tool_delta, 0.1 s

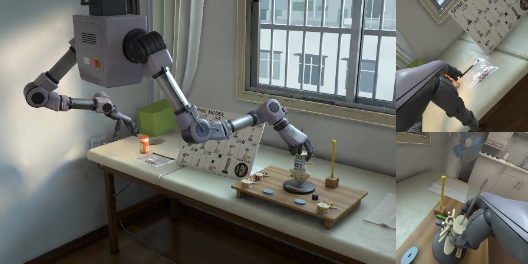R 400 664 1777, 20 95 23, 74 0 -67, 48, tips 14 14 125, 23 78 126, 5 78 126, -12 43 56, -28 40 51. L -369 721 2219, 0 100 0, -80 0 -61, 96, tips 15 12 123, 26 -105 124, 5 -106 125, -16 -106 122, -40 -102 103. Base. Camera 866, 0 30 95, 100 1 0

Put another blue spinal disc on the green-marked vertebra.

R500500500500500500509t501496500i501506500m500505500r500499505l501497505 Lm500500500
